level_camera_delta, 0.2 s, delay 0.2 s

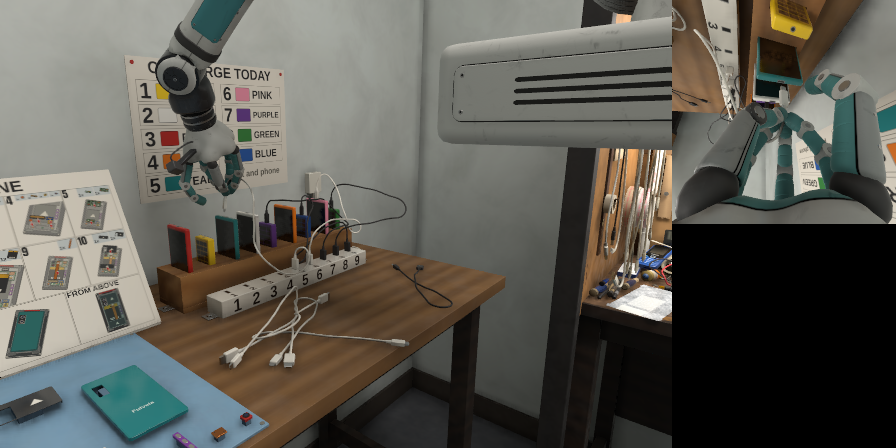R -229 138 911, 12 87 47, -23 -44 87, 1, tips 0 -6 145, 48 -15 147, 6 5 144, -4 9 146, -9 -1 146. Base. Camera 354, 0 23 97, 100 1 0

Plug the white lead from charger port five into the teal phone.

R500500500501497498499t500514490i500500500m491490491r507487491l513502492 B500500500
